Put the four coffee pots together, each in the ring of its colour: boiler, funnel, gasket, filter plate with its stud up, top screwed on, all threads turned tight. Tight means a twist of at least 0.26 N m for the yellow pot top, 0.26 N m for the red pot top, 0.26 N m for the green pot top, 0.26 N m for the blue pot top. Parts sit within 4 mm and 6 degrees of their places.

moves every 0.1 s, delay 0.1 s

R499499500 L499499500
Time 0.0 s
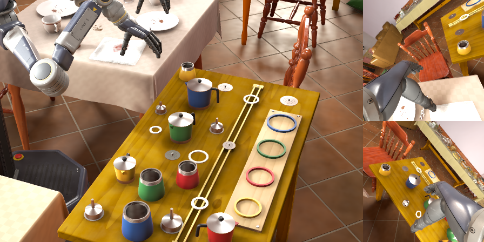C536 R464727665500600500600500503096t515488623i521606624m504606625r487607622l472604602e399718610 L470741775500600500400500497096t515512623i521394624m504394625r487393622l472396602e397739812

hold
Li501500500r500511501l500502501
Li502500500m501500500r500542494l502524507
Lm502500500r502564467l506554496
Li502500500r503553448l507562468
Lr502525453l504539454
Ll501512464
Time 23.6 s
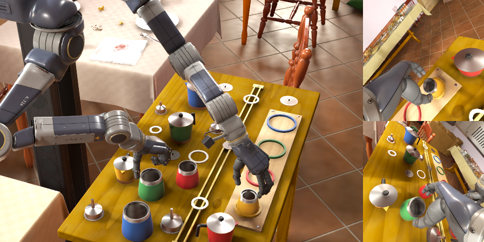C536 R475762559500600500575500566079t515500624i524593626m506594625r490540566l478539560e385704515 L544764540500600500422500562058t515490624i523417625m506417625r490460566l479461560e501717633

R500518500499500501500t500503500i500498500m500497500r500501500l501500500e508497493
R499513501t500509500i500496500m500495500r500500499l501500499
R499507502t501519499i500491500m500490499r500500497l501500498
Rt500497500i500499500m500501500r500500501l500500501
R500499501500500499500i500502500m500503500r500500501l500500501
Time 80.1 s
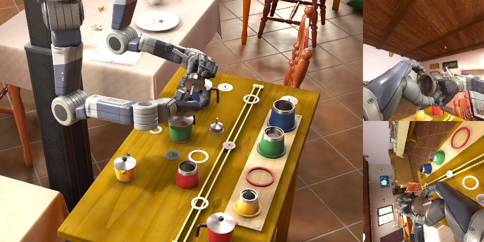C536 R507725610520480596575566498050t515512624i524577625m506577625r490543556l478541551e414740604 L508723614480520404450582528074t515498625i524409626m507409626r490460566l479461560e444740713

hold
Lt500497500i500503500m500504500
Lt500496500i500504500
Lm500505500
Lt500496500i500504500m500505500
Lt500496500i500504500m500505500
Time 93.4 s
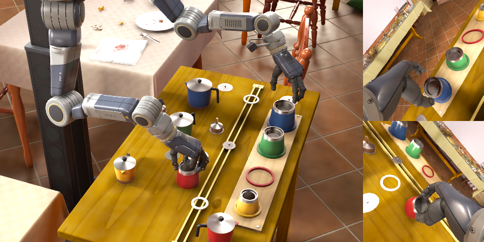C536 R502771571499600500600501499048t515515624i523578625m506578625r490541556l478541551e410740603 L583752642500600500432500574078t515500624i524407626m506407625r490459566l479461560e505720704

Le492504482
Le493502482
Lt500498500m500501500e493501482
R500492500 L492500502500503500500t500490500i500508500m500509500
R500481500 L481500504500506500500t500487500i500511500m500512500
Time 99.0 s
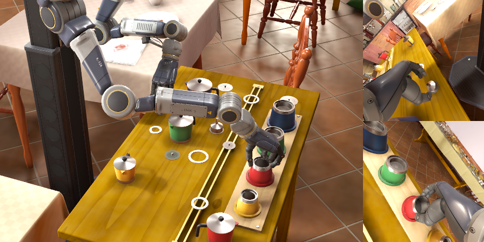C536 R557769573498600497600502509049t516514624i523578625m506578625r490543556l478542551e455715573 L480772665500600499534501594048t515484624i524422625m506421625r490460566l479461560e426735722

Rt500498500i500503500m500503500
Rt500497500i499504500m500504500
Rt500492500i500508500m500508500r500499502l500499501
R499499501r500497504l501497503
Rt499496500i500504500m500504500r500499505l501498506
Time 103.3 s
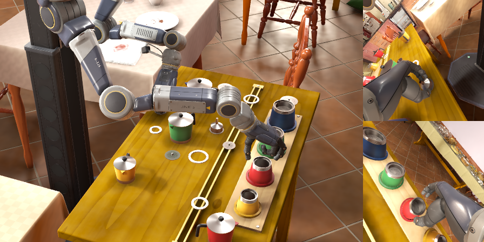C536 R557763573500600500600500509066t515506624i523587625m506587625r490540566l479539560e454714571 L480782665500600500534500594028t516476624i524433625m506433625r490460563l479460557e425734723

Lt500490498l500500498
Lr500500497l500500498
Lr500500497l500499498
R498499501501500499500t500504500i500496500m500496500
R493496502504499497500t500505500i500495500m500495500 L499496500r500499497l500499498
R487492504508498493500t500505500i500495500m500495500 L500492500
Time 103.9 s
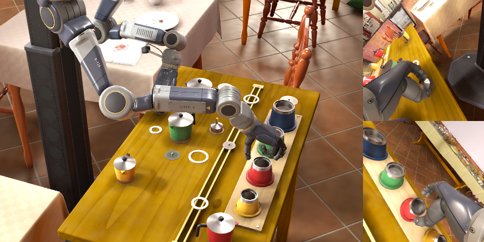C536 R557763573500600501600500509065t515507624i523587625m506587625r490540566l479539560e453715571 L480782665500600500534500594028t516476624i523433625m506433625r491460559l479460554e425734723

R479488506513496488500t500505500i500496500m500496500 L500489499
R472485509517495485500t500507500i500496500m500496499r500500499l500500499 L502486497500498503500r499499499l500499498
R466481511518494484500t500502500i500498500m500498500r500499500l500501500 L506484493500493510500
R463479513518494484500t500508499i500495500m500495499r500500499l500501499 L510483489500488518500
R462479514519494484500t500498500i501500500m500501500r500500501l500500501 L512482486500485521500r500499499
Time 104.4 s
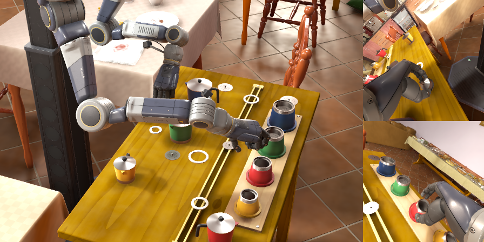C536 R545756578521594526596475513050t515515624i523580625m506580625r490540566l479539559e436727574 L481775663494600500530502596028t516476624i523433625m506433625r490458557l478458551e429736721

R461479514519494484500i500501500m500501500e467519527 L514481484501485522500
R461479514519494484500e472516529 L515481483501485522500
R461479515519494484500e478514531 L515482483500484521500
R461480516519493484500l500500499 L514482483500484521500
R461480516519493484500 L514482483500485522500
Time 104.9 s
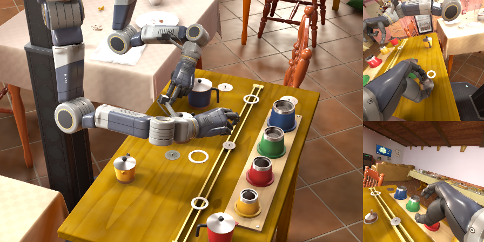C536 R526743586543570558582443508052t515514624i523580625m506580625r490540566l479539560e418737591 L487765654456589494499507600028t516476624i523433625m506433625r490458556l478458551e446741714

R462480516519493484500 L514483483500485522500
R463481517519493484500 L514484483500484521500
R464482520518494485500 L514484483501484521500
R468484523516494487500 L514483483501484521500
R482490525510495492500 L513483483500484521500
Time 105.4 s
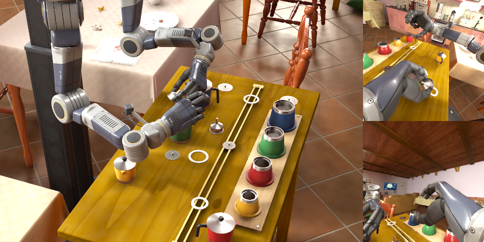C536 R506731596551531580561421492052t515513624i523580625m506580625r490540566l478539559e413741610 L494755643428565477469499595028t516476624i523433625m506433625r490458556l478458551e457741710

R496496525504497497500 L512484483500485522500
R503500521 L512484483500485522500
R504502514 L512483483501484521500
L512483483501484521500
L511484484500484521500t501489498r500499500
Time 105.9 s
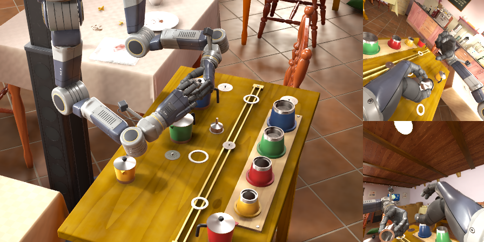C536 R503728607550520584555417487052t515513624i523580625m506580625r490540566l478539559e411741619 L501745633417533455447481583028t516476624i523433625m506433625r490458556l478458551e461741709

R499500501 L510484484500484521500
L509485485500485522500
L508487487500485522500i500506499
L506489489501484522500
L504491491501484521500
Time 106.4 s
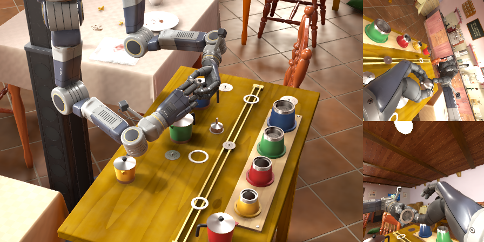C536 R503729607550520584555418487052t515513624i523580625m506580625r490540566l478539559e411741619 L507736623427501432439456566028t516476624i524433625m506433625r490457556l478458551e459741709

L502493493500485520500
L501495496500488517500
L500496498500492513500
L500498499500496507500
hold
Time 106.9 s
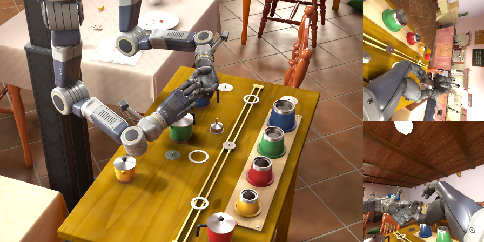C536 R503729607550520584555418487052t515513624i523580625m506580625r490540566l478539559e411741619 L510731619448481417443435550027t516476624i524434626m507433625r490457556l478458551e452741712

hold
hold
hold
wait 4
R502500506501501499500
R505501512501502499500
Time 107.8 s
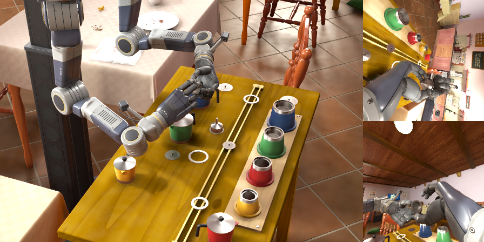C536 R503729607550520584555418487052t515513624i523580625m506580625r490540566l478539559e411741619 L510731619449480416444434550027t516476624i524434626m507433625r490457556l478458551e452741712

R506502515
R506502514
R506502512
R505502510
R502501506
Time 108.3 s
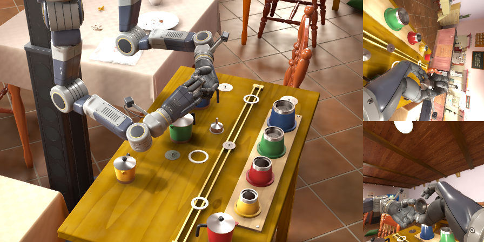C536 R507730614551519584554417486052t515513624i523580625m506580625r490540566l478539559e410740622 L510731619449480416444434550027t516476624i524434626m507433625r490457556l478458551e452741712

hold
hold
Rt500505500i500495500m500495500
hold
Rt500505500i500495500 Lt501488497i498506498m500505499
Rt500504500i500495500m500496500
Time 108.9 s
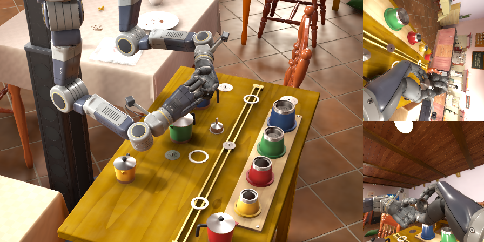C536 R508730615551519584554417486044t515517624i523576625m506576625r490540566l478539559e410740622 L510731619449480416444434550027t516476624i524434626m507433625r490457556l478458551e452741712

Rt500504500i500495500m500496500
Rt500504500i500495500m500496500
Rt500504500i500495500m500496500 Lt501490498i499505499
Rt500504500i500495500m500496500
Rt500499500i501500500m500496500
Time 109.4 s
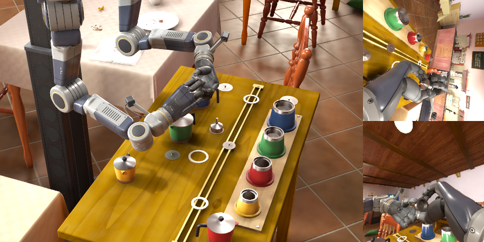C536 R508730615551519584554417486033t515522625i523569625m506570625r490540566l478539559e410740622 L510731619449480416444434550028t516475624i523433625m507433626r490457556l478458551e452741712

Rt500499500i500501500m500495500
Rt500504499i500498499m501500500
Rt500510498i499495499m500499499r500500498l501500499
Rr500500497l501500497
Rt500506499
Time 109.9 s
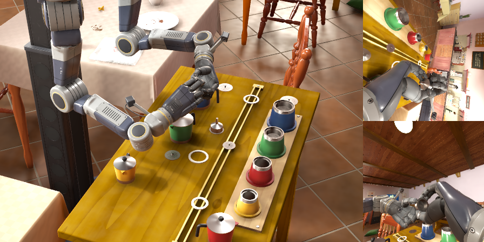C536 R508730615551519584554417486030t515523624i524568625m506569625r490540566l479539559e410740622 L510731619449480416444434550028t516476624i523433625m507433626r490457556l478458551e452741712

Rt500506499m500497499r500500497
Rt500507499i500495499m500496499r500500497l500500498
Rt500508499l501501498
Rr500500497l501501498
Rr500500497l501501498
Rt501509498i499495499l500500498 Lt500495499i500503499m500502499
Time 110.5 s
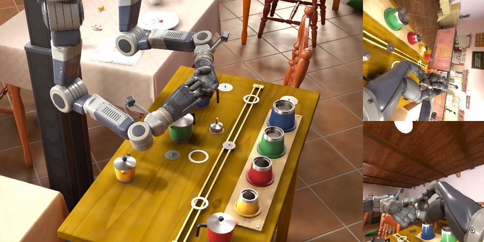C536 R508730615551519584554417486029t515524624i524568625m506568625r490540560l479540554e410740622 L510731619449480416444434550028t516476624i523433625m507433626r490457556l478458551e452741712

Rr500501497l500500498 Lt500499500i500501500m500501500
Rm500496499l500501498 Lt500502500i500498500m500498500
Lt500503500i500497500m500497500
Rt501509498r499501499l500501499 Lt500504500i500496500m500496500
Ri499494499l499501499 Lt500504500i500495500m500494500r500501502l500501501
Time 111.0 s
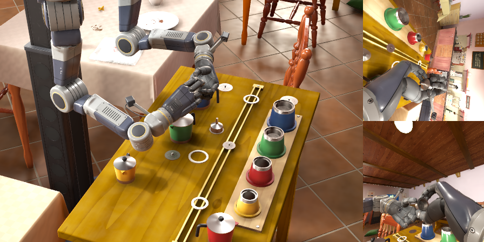C536 R508730615551519584554417486029t515524624i524568625m506568625r491541557l479541551e410740622 L510731619450480416444434550033t516478624i523431625m507430626r490457556l478458551e452741712

Rt501510498r499501499 Lt500502500r500500504l501502505
Rm500495498r500501499 Lr500501505l500501504
Rr500502499 Lt499500500r500503505l501502504
Lm500500499r500503504l500501504
Lr500502503l501501504
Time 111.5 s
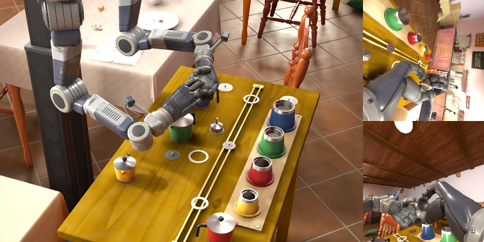C536 R508730615551519584554417486028t515524624i524567625m506568625r490543556l478542551e410740622 L510731619449480416444434550040t515481624i523426626m507425626r490459562l479461555e452741712

Rt501511498 Lr500500502
Lr500500502
Ll500500501
Lr500500502
R496499496 L500500502
R491497487 L501500504
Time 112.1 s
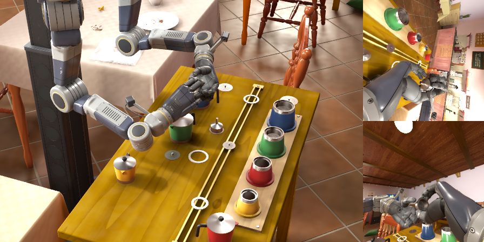C536 R507730615551519584554417486028t515524624i524567625m506568625r490543556l478542551e410740622 L510731619449480416444434550040t515481624i523426626m507425625r490460566l479461559e452741712

R492498475498501502500 L502501506
R500502462495503505500 L503501507
R510508454490504510500 L505502509
R520512451486506515500 L506503511
R527516453483508518500e507495452 L507505512502502496500t500507500i500492500m500492500
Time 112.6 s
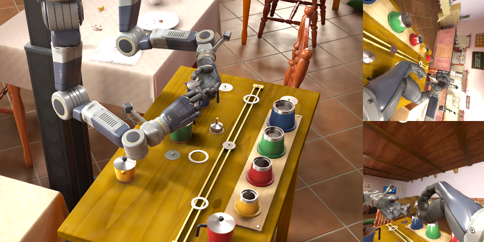C536 R509733596552534578563423491028t515524624i524567625m506568625r490543556l478542551e413741612 L512732623449480416444434550040t515481624i523426626m507425625r490460566l479461559e452741712

R529517455481509519500 L509507513504505489500
R530517455481509520500 L510510512506509483500
R532517456481509520500 L511513510507511479500
R532518456481509519500 L510515509508512478500
R532519457481509519500 L509516508509513477500
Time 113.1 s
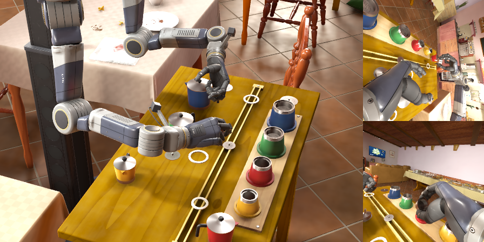C536 R525744570542574552586449502028t515524624i524567625m506568625r490543556l478542551e419736586 L517739629436503423434446553055t515488624i523418626m507418625r490460566l479461559e459741709

R532519457481509519500 L508516507509513477500
R532520458481509519500e531469463 L508516506509512477500
R531522461481508519500e535467469 L507517505508512477500
R528523466481508519500e538467479 L506517505508513477500
R520522477483508517500 L506517505509513477500
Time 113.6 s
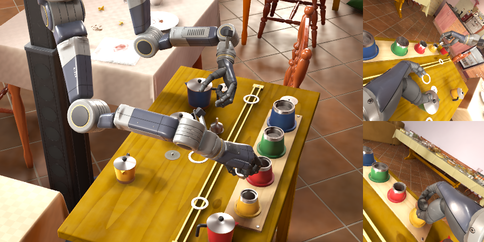C536 R541756545516597518599483499028t515524624i524567625m506568625r490543556l478542551e434720565 L522750633430544443429466562055t515488624i523418626m507418625r490460566l479461559e468739706

R510520491486506513500 L506518505509512477500
R502515500491504508500 L505517504508512477500
R499506503495502503500 L503517504508512477500
R499501502 L502516503508513477500
L502515502508513477500
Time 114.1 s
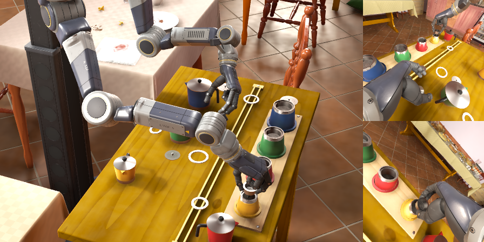C536 R545764540500600500600500493028t515524624i524567625m506568625r490543556l478542551e444713563 L526761636446578469435485574055t515488624i523418626m507418625r490460566l479461559e471739706

L502513502508512477500
L501511502508512477500
L499509501509512477500
L497507500509512477500
L496506500507511480500
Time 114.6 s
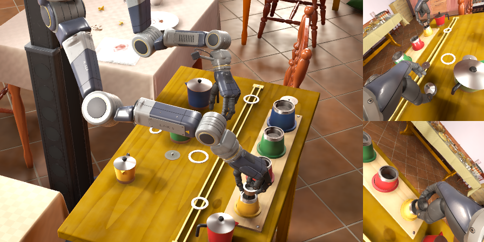C536 R545764540500600500600500493028t515524624i524567625m506568625r490543556l478542551e444713563 L528768637481598492451497587055t515488624i523418626m507418625r490460566l479461559e467739708

L497504500505509485500
R499499501 L498502501503505490500
L499501501
hold
L500500501500500500500
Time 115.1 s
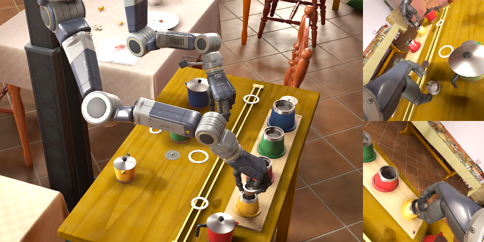C536 R545764540500600500600500493028t515524624i524567625m506568625r490543556l478542551e444713563 L528770637500600500460500592055t515488624i523418626m507418625r490460566l479461559e462740709

hold
hold
L499499501
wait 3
Rt501510498i499493498m500496499
hold
L499500501
hold
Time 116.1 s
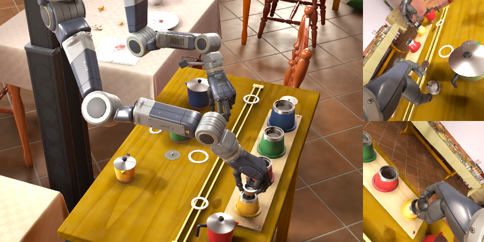C536 R545764540500600500600500493028t515524624i524567625m506568625r490543556l478542551e444713563 L528770637500600500460500592055t515488624i523418626m507418625r490460566l479461559e463740709

hold
L500500501
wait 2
R498501502499500502500
R497504503497500504500
R497506503497499504500
R498505502t501508499i500495499m500497499
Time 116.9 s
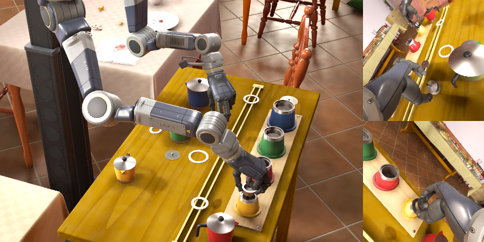C536 R544765540498600498600502493028t515524624i524567625m506568625r490543556l478542551e445713563 L528771637500600500460500592055t515488624i523418626m507418625r490460566l479461559e463740709

R499503502t500503500i500498500m500499500
Rt500499500i500501500m500501500
R499499501t500498500i499502500m500502500
Rt500497500i500504500m500504500
Rt500496500i500504500m500505500
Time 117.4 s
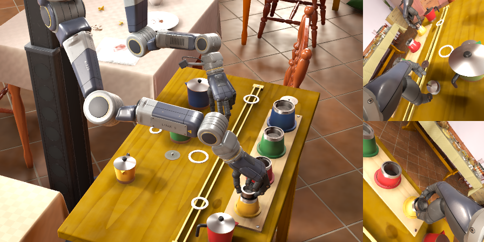C536 R544767541496600497600504493032t515522624i524569625m506569625r490543556l478542551e445713563 L528771637500600500460500592055t515488624i523418626m507418625r490460566l479461559e463740709

Rt500489500i500512500m500511500r500498504l501498504
Rt500491500i500511500m500510500r500499503l500499503
Rr500498507l501498506
Rr500499504
Rr500500504l501500502
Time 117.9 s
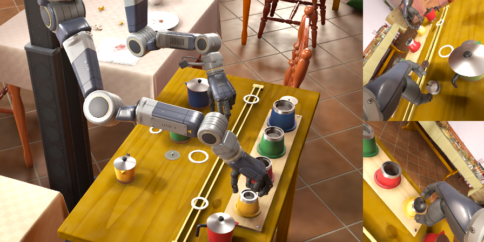C536 R544767540496600497600504493054t515512624i524581625m506581625r490542560l478540554e445713563 L528771637500600500460500592055t515488624i523418626m507418625r490460566l479461559e463740709

Rr500500502l500500502
R499498501r500500502
R499490501501500499500l500499502
R499482500502500498500r500500502
R499480500502500497500r500499501l501500501
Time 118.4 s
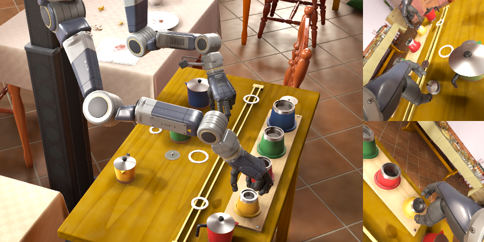C536 R544764540497600498600503493056t515511624i524582625m506582625r490541564l478539558e445713563 L528771637500600500460500592055t515488624i523418626m507418625r490460566l479461559e463740709

R498483501502500497500r500499501
R498490501
hold
hold
hold
L499508501
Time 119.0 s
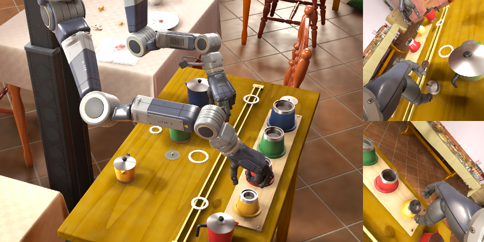C536 R543759540500600500600500493056t515511624i524582625m506582625r490540566l479539559e443713562 L528771637500600500460500592055t515488624i523418626m507418625r490460566l479461559e463740709

L500516502500500501500
L500520502
L500519501500500500500
L499517501
L499512501
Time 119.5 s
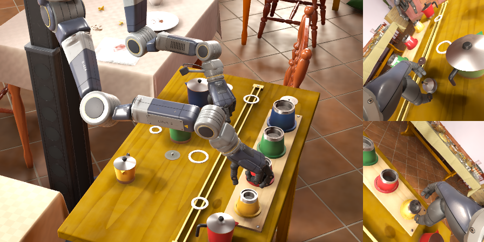C536 R544759540500600500600500493056t515511624i524582625m506582625r490540566l479539559e443713562 L528778637499600500460499592055t515488624i523418626m507418625r490460566l479461559e461740710

L499506501
hold
hold
Lt500494500i500504500m500504500
Lt500493500i500505500m500505500
Li500505500
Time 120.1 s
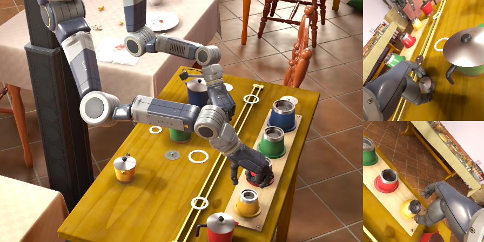C536 R543759540500600500600500493056t515511624i524582625m506582625r490540566l479539559e443713562 L528782637500600500460500592054t515487624i523419626m507418625r490460566l479461559e461741710

Lt500495500i500505500m500505500
Lt500496500i500505500m500505500
Lt500496500i500505500m500505500
Lt500496500i500506500m500505500
Lt500501500i500501500m500505500
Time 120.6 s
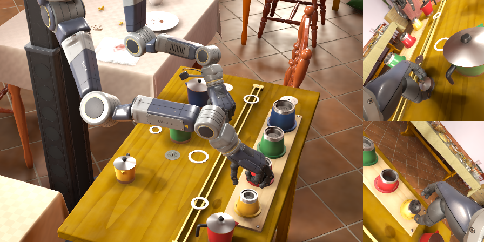C536 R543759540500600500600500493056t515511624i524582625m506582625r490540566l479539559e443713562 L528782637500600500460500592038t515479625i524427626m507426625r490460566l479461559e460741710

Lt501497499i500502499m500501499
Lt501490498i500504499m500502499r500499498l500500499
Lt501484497i499506499m499503499r500500497l501500497
Lt501489498i499505499
Lt501490498i499506499r500500497
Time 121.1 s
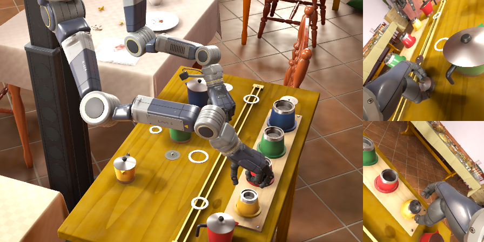C536 R544759540500600500600500493056t515511624i524582625m506582625r490540566l479539559e443713562 L528782637500600500460500592036t515478624i524428625m507427625r490460565l479461558e461741710

Li499507499m500505499r500500497l501500497
Lt501490498
Lt501489498r500500497
Lr500500497l500500498
R499499502t500498500i500502500m500502500 L499499501t501488498
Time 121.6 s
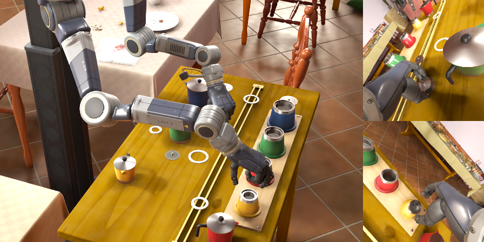C536 R544759540500600500600500493056t515511624i524582625m506582625r490540566l479539559e443713562 L528782637500600500460500592035t515478624i523428626m506428625r491460560l480461554e460741710

R495496507503499496500 L499496501r499499497l500499498
R489493513508497492500 L499493501i500507498m500505498
R482489519512494488500 L499489500l500499499
R477485526515493484500e468523512 L499486499499499501500t501487497m500506498r500499499l500499499
R473482531517492482500 L498484499497495509500
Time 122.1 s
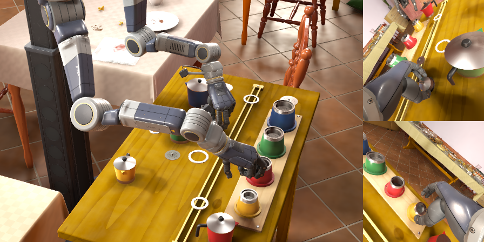C536 R539755547513598514599487499059t515510624i524584625m506584625r490540566l479539559e436719564 L528779637500600500460500592035t515478624i524428625m506428625r490459557l479460552e461740710

R471481535517492483500 L498482498494490518500t501486497i499507499r500498499l500499499
R471481537517492483500 L498479497492488522500
R471481537518492482500 L496478496491488522500l500499500
R470482537518491482500 L495477496491488522500i499508499
R470482538518491483500 L494477495492488522500
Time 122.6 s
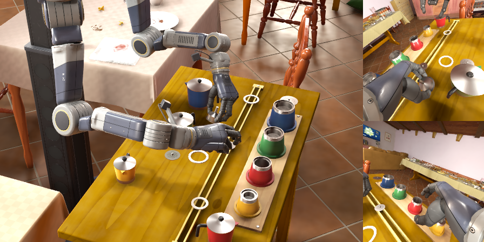C536 R524745567540579546589454503059t515510624i524584625m506584625r490540566l479539559e420733579 L525768634468593484444495583035t515478624i524428625m506428625r490458556l478458551e467739707

R471482538518491483500 L493477494492488522500
R472483538517491483500 L493477494492488522500
R472484538517492483500 L493477495492488523500
R473484539518491482500 L492478495492488523500
R475485540518491482500 L492478495492488522500
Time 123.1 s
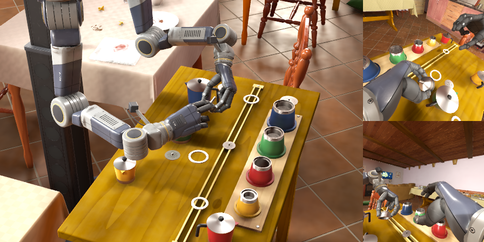C536 R510734588551545573569428496059t515510624i524584625m506584625r490540566l479539559e414740601 L520754630439569461432479570035t514478624i524428626m506428625r490457556l478458551e470739706

R478487541516492484500 L491478494491487522500
R488491539510494490500 L491479494491487522500
R498496534 L491480495492488522500
R503500525501499500500 L491480495492488522500
R505502515 L492482495492488522500
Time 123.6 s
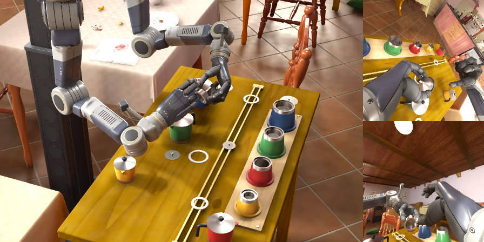C536 R503728608550520584555417487059t515510624i524584625m506584625r490540566l479539559e411740619 L516742626429533437429460559035t514478624i524428626m506428625r490457556l478458551e467739706

R503501507 L492485495492488522500
L492487496491488522500
R499500501 L493490497491488522500
L494492498492488521500
L495495499494490517500
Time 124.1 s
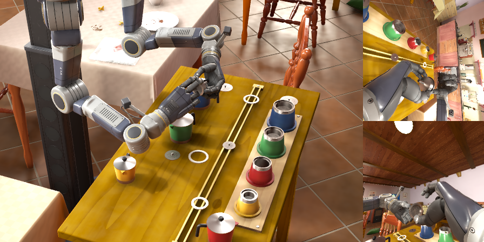C536 R505729611550520584555418487059t515510624i524584625m506584625r490540566l479539559e411740620 L512733623441494420438440551035t514478624i524428626m506428625r490457556l478458551e458741709

L496497500495493512500
L497498500497497507500
hold
L499499500500500500500t503486497i498508498
hold
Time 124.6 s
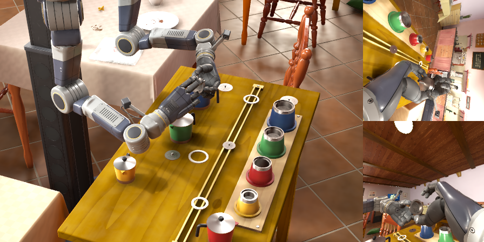C536 R505729611550520584555418487059t515510624i524584625m506584625r490540566l479539559e411740620 L512731622450480416444434549035t514478624i524428626m506428625r490457556l478458551e452741712

hold
L499500501
hold
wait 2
R503501506 Lt500486497
R507502512501501499500
